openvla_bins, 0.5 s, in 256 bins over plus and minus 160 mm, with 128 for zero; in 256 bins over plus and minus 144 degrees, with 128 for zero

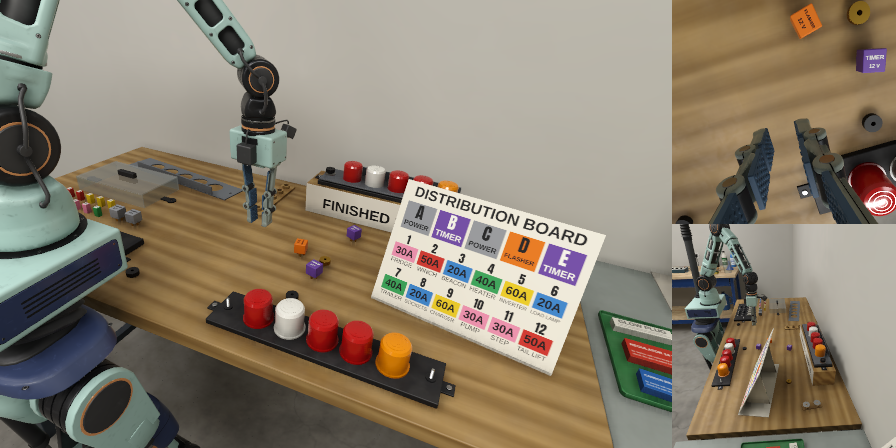R -163 -22 855, -8 87 49, 91 26 -32, 24. Base. Camera 558, 8 -87 -49

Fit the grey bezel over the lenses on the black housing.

66 87 190 129 115 120 44 128 128 128
